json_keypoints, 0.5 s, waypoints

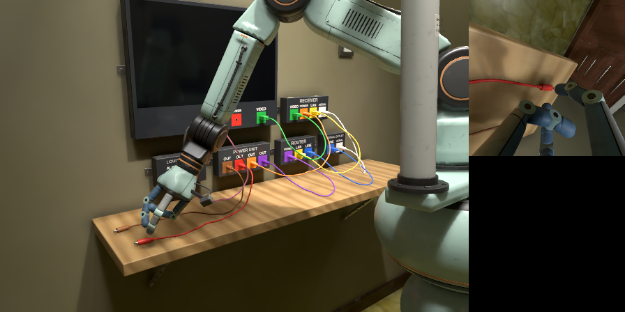R 361 504 839, 6 57 -82, 9 82 57, 34, tips 0 28 102, 20 11 146, -20 11 146. Base. Camera -368 763 1171, 81 -54 -22, -56 -83 -1
{"arm": {"points": [353.9, 436.1, 937.6, 358.1, 482.4, 823.8, 363.1, 526.2, 854.4], "thumb": [0.0, 28.4, 101.8], "index": [20.1, 11.2, 146.4], "middle": [-20.2, 11.2, 146.4]}, "base": [0.0, 0.0, 0.000]}

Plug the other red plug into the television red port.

{"arm": {"points": [354.2, 434.5, 905.3, 359.3, 480.6, 791.5, 365.3, 524.4, 822.2], "thumb": [0.0, 28.6, 102.0], "index": [20.4, 10.4, 146.1], "middle": [-20.7, 11.5, 146.0]}}
